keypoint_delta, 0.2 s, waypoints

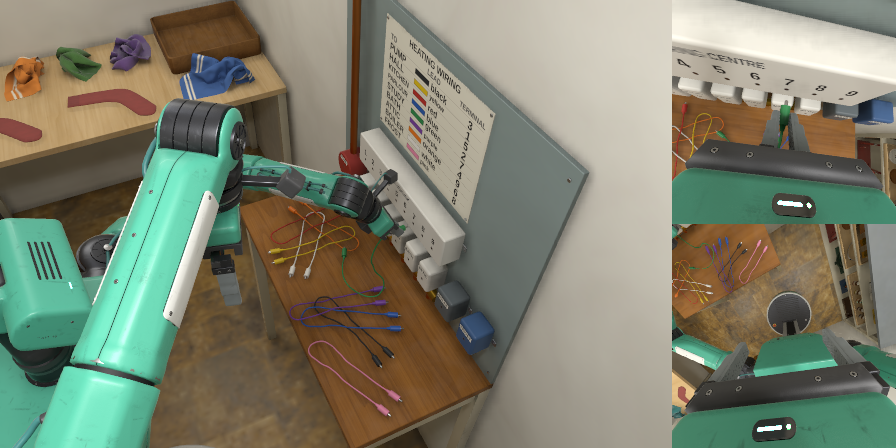R -143 576 456, 0 100 0, 16 0 -99, 110. L 140 1013 896, 56 79 25, 41 0 -91, 13. Base. Camera 2110, 0 74 67, 100 1 0

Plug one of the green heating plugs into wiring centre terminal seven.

R500500500 L511499508494500513505500488 B500500500
